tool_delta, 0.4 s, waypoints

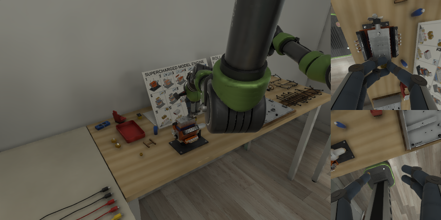R 352 411 856, 0 100 0, 95 0 30, 65, tips 0 -42 145, 12 40 146, -12 40 146. L 98 483 814, -1 99 17, -32 -16 93, 0, tips 0 10 144, 12 -6 145, -12 2 142. Base. Camera 1421, -1 50 87, 100 3 0

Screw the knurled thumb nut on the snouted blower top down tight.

R500500500500500500501t500500500i500500500m500500500 L500500499495499520500t500492496i500504499m500496502 B500500500
